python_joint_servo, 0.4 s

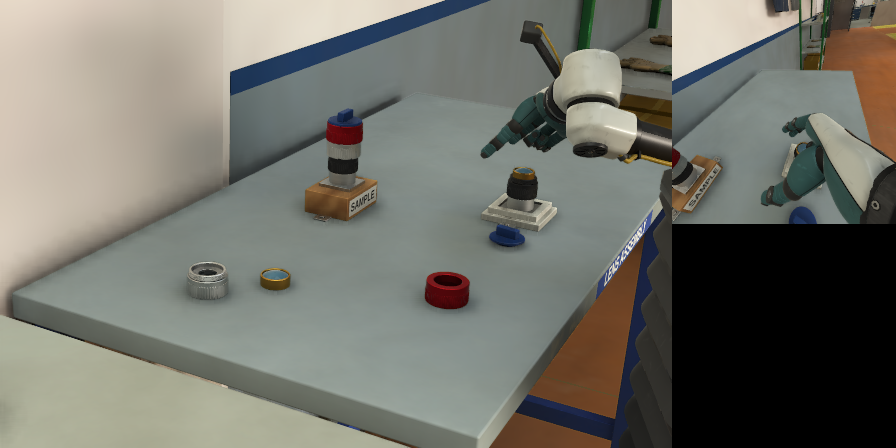R joints -22 32 135 -26 -102 135, 305 -444 131, 63 -26 -74, -38 -93 0, 95, tips 15 -8 123, 24 101 125, 6 103 126, -10 40 66, -21 39 60. Torso joints 386. Base. Camera 450 1071 575, 6 -93 -36, -100 -8 4
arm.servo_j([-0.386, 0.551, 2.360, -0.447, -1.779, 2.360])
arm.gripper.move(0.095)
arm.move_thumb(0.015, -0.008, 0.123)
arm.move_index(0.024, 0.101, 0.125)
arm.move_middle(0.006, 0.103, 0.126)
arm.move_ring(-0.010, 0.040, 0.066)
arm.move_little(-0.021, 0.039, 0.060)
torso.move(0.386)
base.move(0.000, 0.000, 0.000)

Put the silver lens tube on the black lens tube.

arm.servo_j([-0.213, 0.339, 2.302, -0.504, -1.670, 1.987])
arm.gripper.move(0.067)
arm.move_thumb(0.015, 0.007, 0.125)
arm.move_index(0.024, 0.087, 0.125)
arm.move_middle(0.006, 0.089, 0.125)
